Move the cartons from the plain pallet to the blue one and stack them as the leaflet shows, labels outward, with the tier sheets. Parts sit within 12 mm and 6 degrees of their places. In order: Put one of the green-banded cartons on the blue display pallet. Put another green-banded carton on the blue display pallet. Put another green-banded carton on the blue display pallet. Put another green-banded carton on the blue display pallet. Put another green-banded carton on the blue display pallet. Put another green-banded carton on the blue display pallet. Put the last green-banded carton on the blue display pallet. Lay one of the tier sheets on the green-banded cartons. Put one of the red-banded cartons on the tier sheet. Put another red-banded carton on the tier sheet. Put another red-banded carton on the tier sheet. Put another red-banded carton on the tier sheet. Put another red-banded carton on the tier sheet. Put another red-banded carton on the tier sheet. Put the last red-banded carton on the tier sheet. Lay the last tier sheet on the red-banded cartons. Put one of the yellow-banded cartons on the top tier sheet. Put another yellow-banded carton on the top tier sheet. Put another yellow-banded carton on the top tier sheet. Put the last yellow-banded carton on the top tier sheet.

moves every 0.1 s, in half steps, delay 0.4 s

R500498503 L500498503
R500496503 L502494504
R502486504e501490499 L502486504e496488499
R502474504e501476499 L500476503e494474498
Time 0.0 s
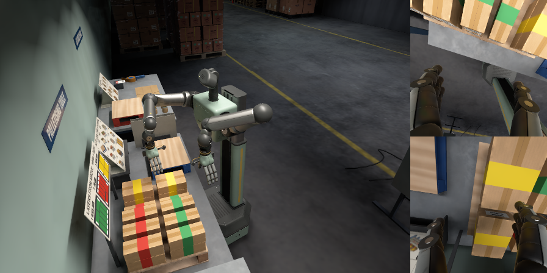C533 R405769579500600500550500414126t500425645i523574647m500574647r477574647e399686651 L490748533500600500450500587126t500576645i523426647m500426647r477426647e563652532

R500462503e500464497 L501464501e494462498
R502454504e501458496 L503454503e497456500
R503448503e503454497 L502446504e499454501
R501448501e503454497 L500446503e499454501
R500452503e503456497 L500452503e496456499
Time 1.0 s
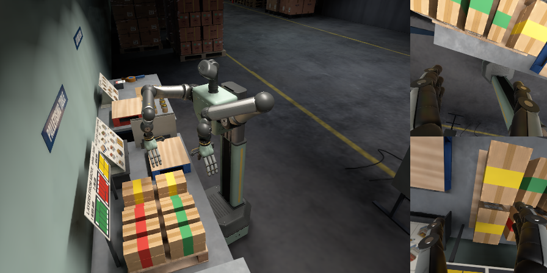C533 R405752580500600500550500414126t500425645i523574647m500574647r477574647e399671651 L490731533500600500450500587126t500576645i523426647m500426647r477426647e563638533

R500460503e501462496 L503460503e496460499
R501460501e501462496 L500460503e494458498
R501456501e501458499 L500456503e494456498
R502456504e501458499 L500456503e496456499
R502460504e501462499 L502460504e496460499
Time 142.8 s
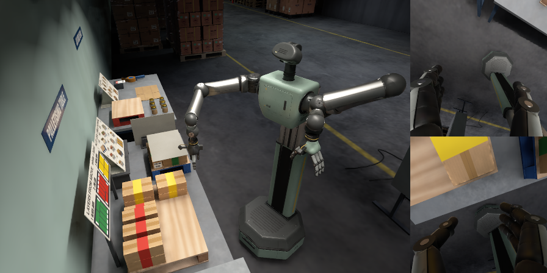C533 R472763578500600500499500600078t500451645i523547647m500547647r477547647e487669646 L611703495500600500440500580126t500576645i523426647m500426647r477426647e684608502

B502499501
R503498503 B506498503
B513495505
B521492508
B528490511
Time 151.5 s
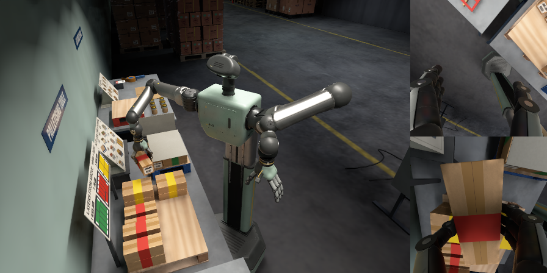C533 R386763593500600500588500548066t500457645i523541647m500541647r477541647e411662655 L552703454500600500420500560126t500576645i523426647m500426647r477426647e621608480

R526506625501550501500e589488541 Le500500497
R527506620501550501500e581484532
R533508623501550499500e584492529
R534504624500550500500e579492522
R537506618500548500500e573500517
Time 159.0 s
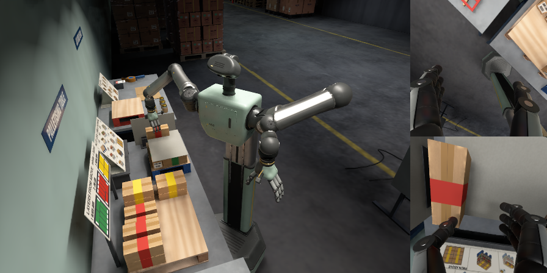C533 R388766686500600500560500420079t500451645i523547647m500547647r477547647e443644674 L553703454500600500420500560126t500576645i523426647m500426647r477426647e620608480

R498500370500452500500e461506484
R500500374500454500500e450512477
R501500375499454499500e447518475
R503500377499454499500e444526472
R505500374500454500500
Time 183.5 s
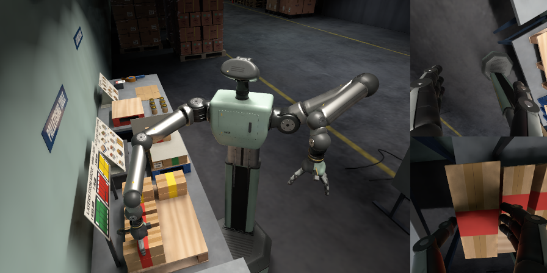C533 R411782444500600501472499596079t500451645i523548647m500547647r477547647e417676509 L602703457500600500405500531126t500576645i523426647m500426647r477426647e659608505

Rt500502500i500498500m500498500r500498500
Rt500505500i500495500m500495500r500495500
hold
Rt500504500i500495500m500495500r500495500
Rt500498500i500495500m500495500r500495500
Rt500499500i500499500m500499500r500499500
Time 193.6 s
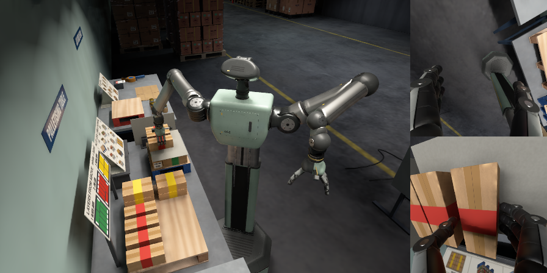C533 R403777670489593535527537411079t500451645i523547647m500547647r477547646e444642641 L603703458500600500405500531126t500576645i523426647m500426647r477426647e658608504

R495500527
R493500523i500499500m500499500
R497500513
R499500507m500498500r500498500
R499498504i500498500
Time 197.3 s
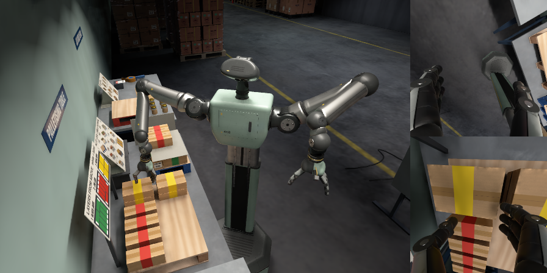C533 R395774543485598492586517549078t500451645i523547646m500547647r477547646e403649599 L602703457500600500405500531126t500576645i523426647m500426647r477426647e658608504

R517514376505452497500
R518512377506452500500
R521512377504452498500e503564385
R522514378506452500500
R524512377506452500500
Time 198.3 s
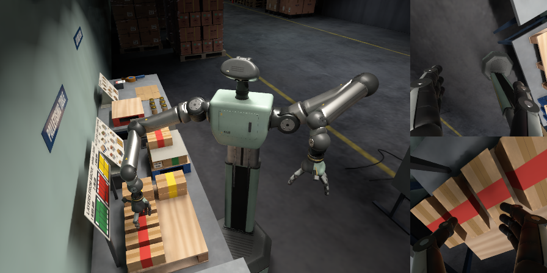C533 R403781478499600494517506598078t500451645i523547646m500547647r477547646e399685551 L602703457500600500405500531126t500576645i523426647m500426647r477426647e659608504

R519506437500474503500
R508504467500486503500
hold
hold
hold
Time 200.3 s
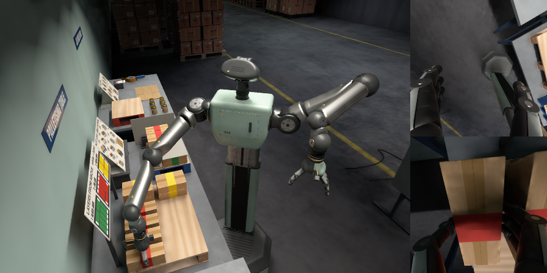C533 R411802444500600500473500596078t500451645i523547647m500547647r477547646e426697509 L603703457500600500405500531126t500576645i523426647m500426647r477426647e659608505

hold
R500498503500500500500t500504500i500495500m500495500r500495500
Rt500503500i500495500m500495500r500495500
Rt500503500i500498500m500498500r500498500
Rt500511500i500495500m500495500r500495500
Rt500518498i500492499m500492499r500492499
Rt500518498i500491499m500491499r500491499
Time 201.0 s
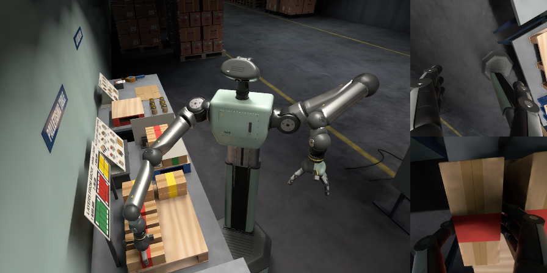C533 R411802444500600500473500596070t500454645i523542647m500542647r477542646e426697508 L602703457500600500405500531126t500576645i523426647m500426647r477426647e659608505

Rt500520497i500488499m500488499r500488499
Ri500488499
Rt500519497
Rt500518497i500489499
R500494503t500517498i500490499m500490499r500490499
R500468503
R500432503500502500500t500516498m500491499r500491499
R498396509500504500500
R494378522500508500500
R487384548500518500500e438436552
R480404573500530500500e433426569
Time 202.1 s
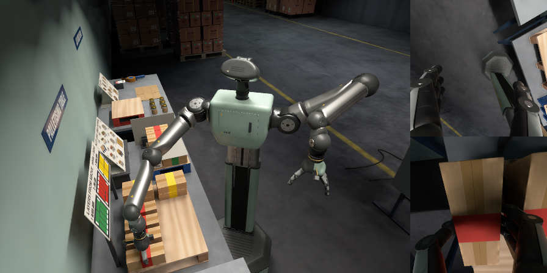C533 R411801445500600500473500596066t500456645i523540647m500540647r477540646e424696509 L602703457500600500405500531126t500576645i523426647m500426647r477426647e659608505

R474438605501542499500e434430589
R471466624501552499500e444456605
R471480632500556497500e455476617
R473480633500556497500e465480624
R477478632501554499500e476476620
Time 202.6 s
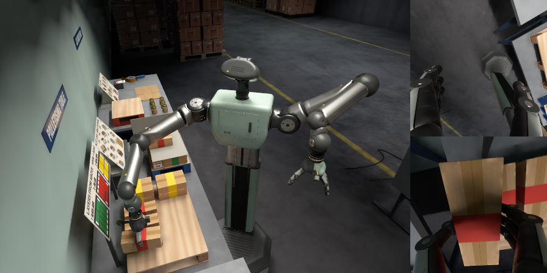C533 R408773453499600499487501599066t500456645i523540647m500540647r477540646e408680523 L603703457500600500405500531126t500576645i523426647m500426647r477426647e659608505

R481478630501554499500
R482480629501556499500
R484482633501556499500
R488486631501556499500
R488488631500556500500
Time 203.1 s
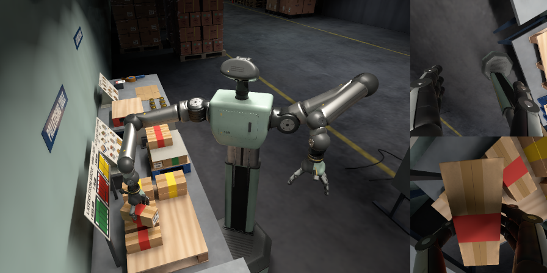C533 R400766491499600500540501591066t500456645i523540647m500540647r477540646e395670563 L602703458500600500405500531126t500576645i523426647m500426647r477426647e659608505

R491492631500554500500
R494494631501554499500
R498496629501556499500
R501496629500556500500
R502496633500556500500e565460590
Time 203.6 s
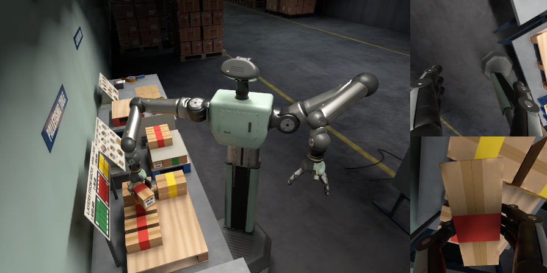C533 R396763526500600499582501558066t500456645i523540647m500540647r477540646e401659596 L602703458500600500405500531126t500576645i523426647m500426647r477426647e659608505

R505496633500556500500e570466584
R508496627500554500500e572470575
R508496630501554499500e575472566
R511496630500556500500e580474563
R514496632501556501500e583478557
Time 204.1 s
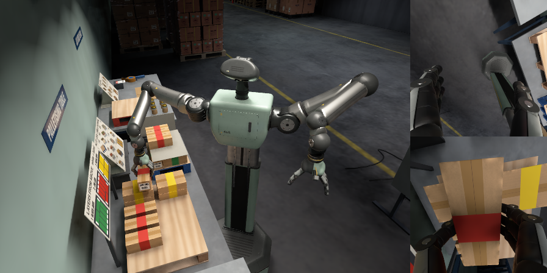C533 R395764562500600500600500508066t500456645i523540647m500540647r477540646e417648621 L602703457500600500405500531126t500576645i523426647m500426647r477426647e658608504

R516498629501554501500
R519504626500554500500e558466525
R520510625500554500500e528446498
R520516625500554500500e506446484
R522518626500556500500e492460479
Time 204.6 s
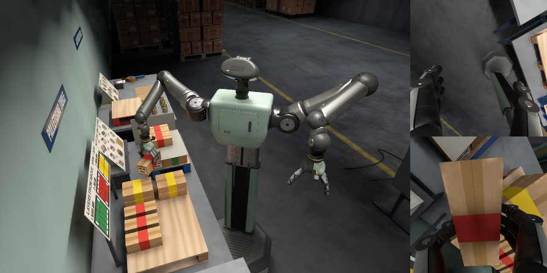C533 R397764597500600500590500457066t500456645i523540647m500540647r477540646e438641637 L602703458500600500405500531126t500576645i523426647m500426647r477426647e658608504

R523518622501554501500e483476480
R524516615501548501500e494496495
R523518606501544501500
R519526578500534500500
R513532546500520500500
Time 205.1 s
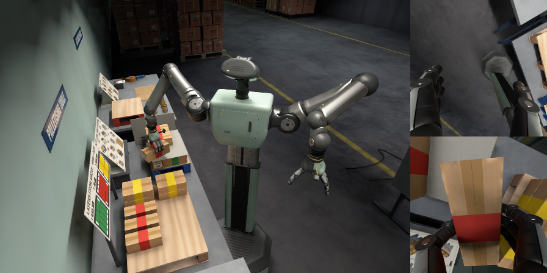C533 R403769631500600500557499418066t500456645i523540647m500540647r477540646e440630634 L602703458500600500405500531126t500576645i523426647m500426647r477426647e658608504

R505520518501508501500
hold
hold
hold
hold
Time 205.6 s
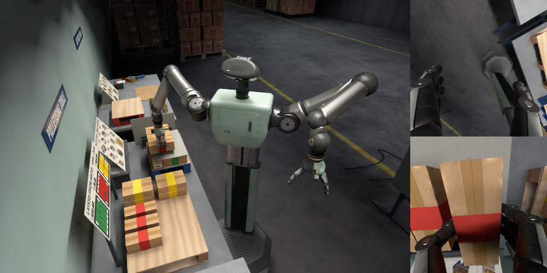C533 R407776652500600499529499404066t500456645i523540647m500540647r477540646e442637639 L602703458500600500405500531126t500576645i523426647m500426647r477426647e658608504

R503496500
hold
R503498497
hold
R501496499
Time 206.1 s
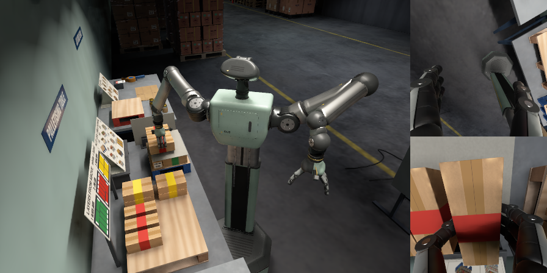C533 R407777652500600500529500404066t500456645i523540647m500540647r477540646e442637639 L602703458500600500405500531126t500576645i523426647m500426647r477426647e658608504

hold
hold
R502510504
R502526507499500499500
R502530504
R500524500
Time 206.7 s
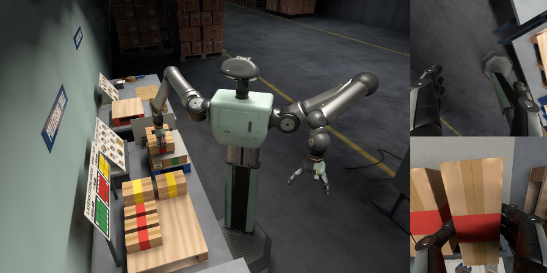C533 R407777652500600500529500404066t500456645i523540647m500540647r477540646e442637639 L602703458500600500405500531126t500576645i523426647m500426647r477426647e658608504

R500510500
hold
hold
hold
R500498500
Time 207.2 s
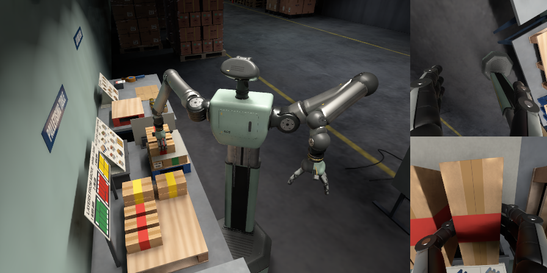C533 R407783653500600499529499404066t500456645i523540647m500540646r477540646e441643639 L602703458500600500405500531126t500576645i523426647m500426647r477426647e658608504

hold
hold
hold
R500496500
hold
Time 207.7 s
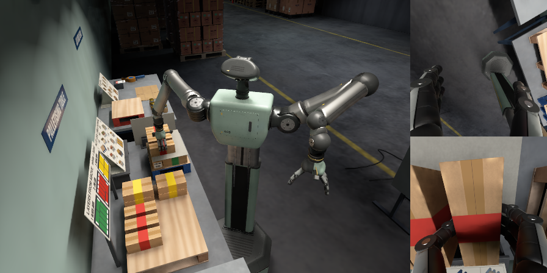C533 R407783653500600500529500404066t500456645i523540647m500540647r477540646e441643639 L602703458500600500405500531126t500576645i523426647m500426647r477426647e658608504

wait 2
Rt500515498i500491499
R503500500t500507500i500496500m500496500r500496500
Rt500499500i500501500m500501500r500501500
hold
Ri500501500m500501500r500501500
Rt500499500i500501500m500501500r500501500
Ri500502500m500502500r500502500
Rt500495500i500506500m500506500r500506500
Rt500495500
Rt500496500i500504500m500504500r500504500
Rt500499500
R501494499510500504500t500501500
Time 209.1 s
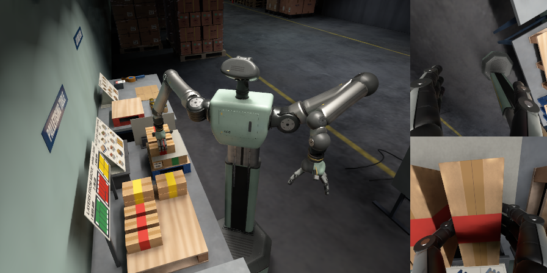C533 R407783653500600499529499404073t500453645i523544647m500544647r477543647e441643639 L602703458500600500405500531126t500576645i523426647m500426647r477426647e658608504

R503488497524500506500
R502482494533502508500
R502478491535500512500
R504476493535500512500
R504478493536500511500
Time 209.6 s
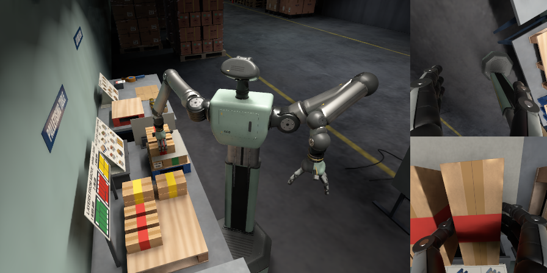C533 R407782653498600508529508405079t500450645i523547647m500547647r477547647e440641638 L602703458500600500405500531126t500576645i523426647m500426647r477426647e658608504

R501484496527500508500
R499492504
R497498516
R494500524
R493498529
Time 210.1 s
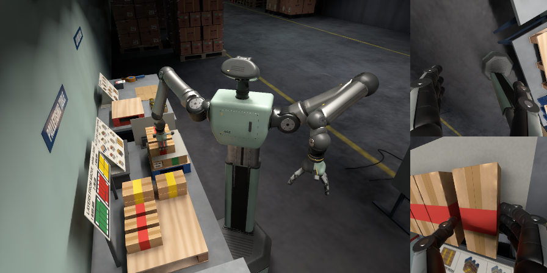C533 R407776652489592538526539412079t500451645i523547647m500547647r477547647e434637633 L602703458500600500405500531126t500576645i523426647m500426647r477426647e658608504

R493500526
R495500517i500499500m500499500
R498500511
Rm500498500r500498500
Ri500498500
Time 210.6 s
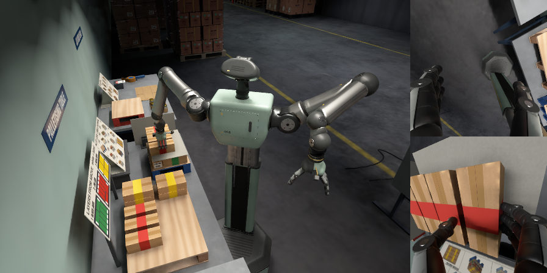C533 R406776657489592538526540412080t500451645i523548647m500548647r477548646e435637634 L603703458500600500405500531126t500576645i523426647m500426647r477426647e658608504

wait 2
R502468494
R503438481500496500500i500498500m500498500r500498500e509442481
R498434451499480499500i500499500m500499500r500499500e485426454
R491448417496464499500i500501500m500501500e459430429
R485478396494452498500i500501500m500501500r500501500e455458436
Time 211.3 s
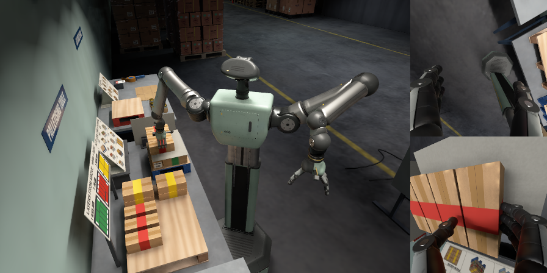C533 R406776658489592538526540412079t500451645i523548647m500548646r477548646e436635634 L602703458500600500405500531126t500576645i523426647m500426647r477426647e658608504

R482504385494446495500
R480512384494442495500
R482514382493440496500
R483512383494440495500e479512487
R486512380494440495500e478516489
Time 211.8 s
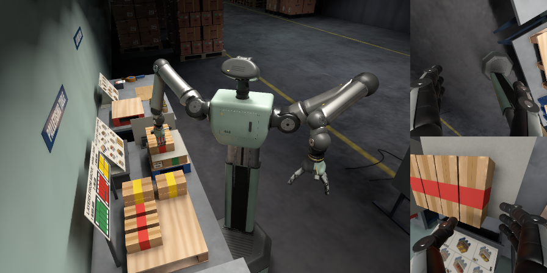C533 R404763642481593533547538420079t500451645i523547647m500547647r477547646e430621621 L603703458500600500405500531126t500576645i523426647m500426647r477426647e658608504

R487510382495442493500e475518483
R489512380497442492500e470520479
R490512382497442492500e469526478
R490512382498440493500e468528479
R492512383498440493500
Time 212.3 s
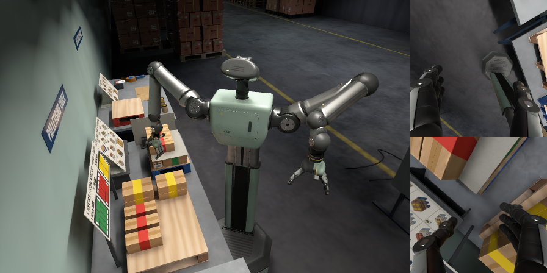C533 R398767607473595513587530461079t500451645i523547647m500547646r477547646e421624615 L602703458500600500405500531126t500576645i523426647m500426647r477426647e658608504

R493512381498442493500
R496510381501444493500
R499510381501442493500
R500510380502440494500
R501512378502440494500
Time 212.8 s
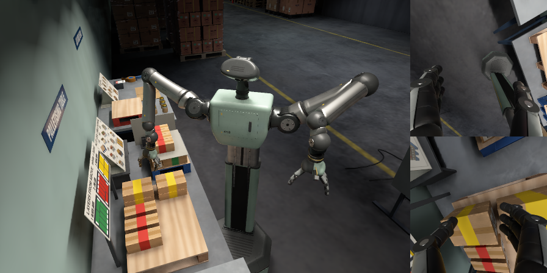C533 R395770576477597499597523508079t500451645i523547647m500547646r477547646e414631610 L602703458500600500405500531126t500576645i523426647m500426647r477426647e658608504

R503512379504442493500
R506512379505442494500
R508514376505442497500
R511516376505442497500
R514518379505442497500
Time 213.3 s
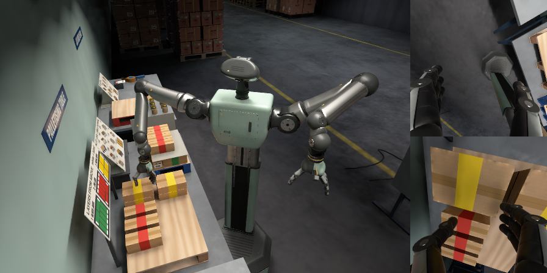C533 R395774540488599490576515563079t500451645i523547647m500547646r477547646e402649596 L602703457500600500405500531126t500576645i523426647m500426647r477426647e658608504

R515520377507442498500e494598396
R518520377508442499500e501580381
R519518376507442501500
R520518381506444502500
R522518391506448502500
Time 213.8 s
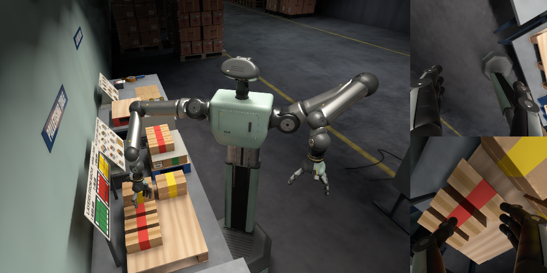C533 R398779506498600492532508594079t500451645i523547647m500547646r477547646e397675574 L602703457500600500405500531126t500576645i523426647m500426647r477426647e658608504

R518512414504458501500
R515508441503470503500
R508504473501484501500
hold
R500498503
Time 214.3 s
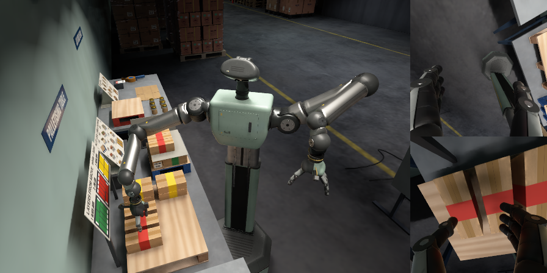C533 R402784477500600498486502599079t500451645i523547647m500547646r477547646e401688547 L602703457500600500405500531126t500576645i523426647m500426647r477426647e659608505

hold
hold
hold
R499500501
hold
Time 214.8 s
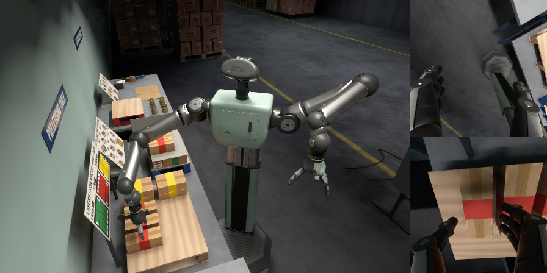C533 R404785469500600500472500596079t500451645i523547647m500547646r477547646e404690538 L602703458500600500405500531126t500576645i523426647m500426647r477426647e659608505

hold
hold
R501524501
R500548500
R501560501
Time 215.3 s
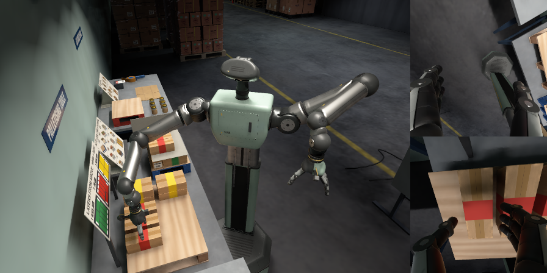C533 R404786469500600500472500596079t500451645i523547647m500547646r477547646e404690538 L602703457500600500405500531126t500576645i523426647m500426647r477426647e659608505

R500556500
R501546501499500501500
R501532501
R502520507
hold
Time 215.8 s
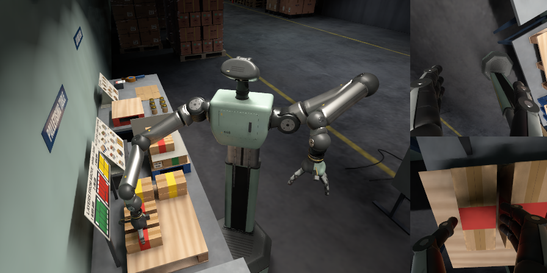C533 R404797469501600500472500596079t500451645i523547647m500547646r477547646e407695535 L602703457500600500405500531126t500576645i523426647m500426647r477426647e659608505

hold
hold
Rt500502500i500498500m500498500r500498500
Rt500505500i500495500m500495500r500495500
Rm500495500r500495500
